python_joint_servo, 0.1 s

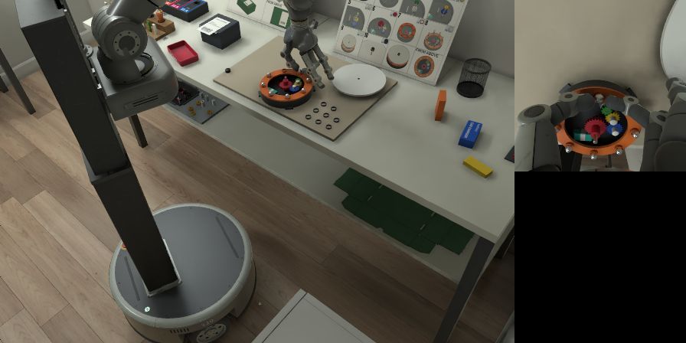R joints -4 51 5 96 -17 39 69, 628 76 896, 0 0 -100, 40 -92 0, 15, tips 0 -21 158, 30 108 169, 0 18 160, -30 112 167. Torso joints 881. Base. Camera -29 -1152 1847, 24 65 -72, 90 -43 -9
arm.servo_j([-0.074, 0.890, 0.079, 1.674, -0.289, 0.681, 1.202])
arm.gripper.move(0.015)
arm.move_thumb(0.000, -0.021, 0.158)
arm.move_index(0.030, 0.108, 0.169)
arm.move_middle(0.000, 0.018, 0.160)
arm.move_ring(-0.030, 0.112, 0.167)
torso.move(0.881)
base.move(0.000, 0.000, 0.000)

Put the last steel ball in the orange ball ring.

arm.servo_j([-0.074, 0.882, 0.079, 1.676, -0.290, 0.687, 1.200])
arm.move_thumb(0.000, -0.020, 0.158)
arm.move_index(0.030, 0.122, 0.159)
arm.move_ring(-0.030, 0.119, 0.161)
